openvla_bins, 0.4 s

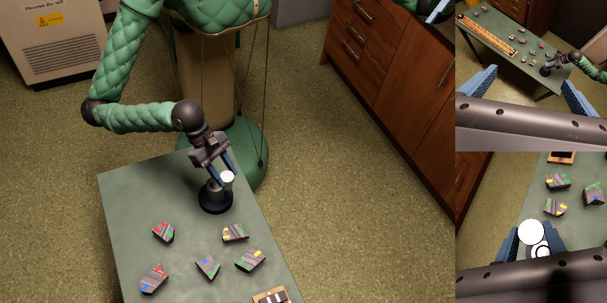R -3 71 1149, 50 80 34, -67 60 -44, 41. L 369 -302 848, -56 81 17, -71 -58 40, 110. Camera 1125, 0 -59 -80

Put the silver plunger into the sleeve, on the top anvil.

109 122 131 128 138 141 78 128 128 128 128 128 128 255
